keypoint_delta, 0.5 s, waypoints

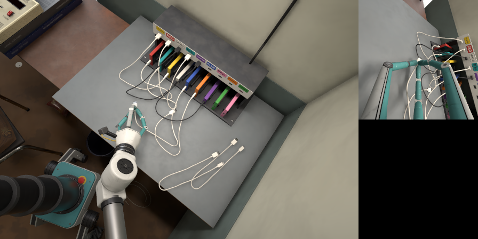R -102 787 289, 3 55 84, 89 -40 23, 3, tips 0 -8 199, 5 2 198, -7 5 199. Base. Camera 841, 8 95 31, 100 -8 0

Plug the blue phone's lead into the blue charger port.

R569423505551482508545489494t500502500i497500499m505496498 B500500500
